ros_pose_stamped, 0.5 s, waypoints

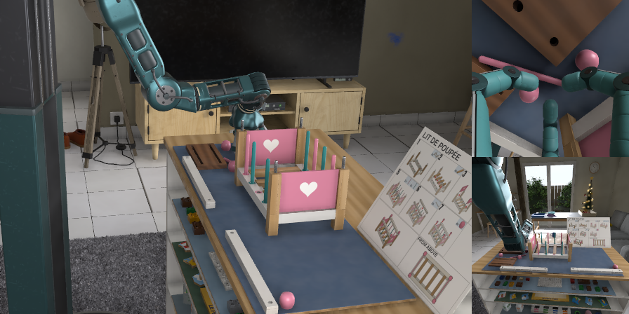R 438 238 58, 10 8 -99, 51 -86 -2, 30, tips 0 -24 137, 20 12 136, -20 12 136. Base. Camera 466 -1671 795, -3 93 -36, 100 5 4
pose: {position: {x: 0.4382, y: 0.2381, z: 0.0584}, orientation: {x: -0.962, y: -0.265, z: -0.057, w: 0.028}}
gripper: {position: 0.0301}
thumb: {thumb_x: 0.0000, thumb_y: -0.0239, thumb_z: 0.1368}
index: {index_x: 0.0200, index_y: 0.0116, index_z: 0.1362}
middle: {middle_x: -0.0200, middle_y: 0.0115, middle_z: 0.1364}
base: {forward: 0.0000, left: 0.0000, turn_left: 0.000}

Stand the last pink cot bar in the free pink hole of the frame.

pose: {position: {x: 0.4395, y: 0.2241, z: 0.0439}, orientation: {x: -0.997, y: -0.077, z: -0.002, w: 0.004}}
gripper: {position: 0.0308}
thumb: {thumb_x: 0.0000, thumb_y: -0.0237, thumb_z: 0.1368}
index: {index_x: 0.0199, index_y: 0.0121, index_z: 0.1363}
middle: {middle_x: -0.0200, middle_y: 0.0121, middle_z: 0.1365}
base: {forward: -0.0001, left: 0.0000, turn_left: 0.000}
